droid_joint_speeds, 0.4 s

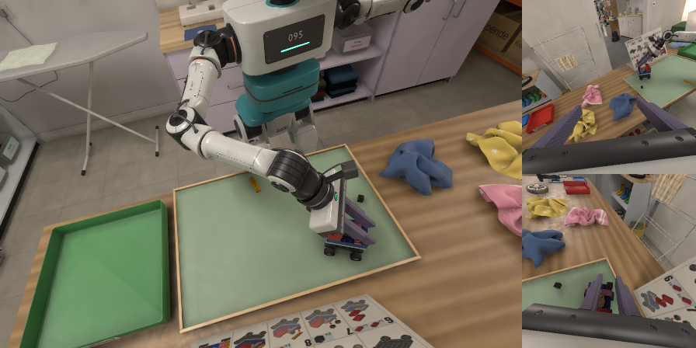R joints 81 33 -71 67 -86 58 -24, 694 -114 136, 44 55 -71, 79 -62 1, 29. L joints -11 81 82 121 -66 97 4, 334 368 409, 76 -34 -55, -48 -87 -13, 128. Torso joints 324. Base. Camera 815 -379 674, -57 18 -80, 41 91 -9

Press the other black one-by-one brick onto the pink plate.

[-0.03, 0.22, -0.15, 0.80, -0.31, -0.15, 0.70, 0.74, 0.00, 0.00, 0.00, 0.00, 0.00, 0.00, 0.00, 0.00, -0.001, 0.000, 0.000, 0.000]
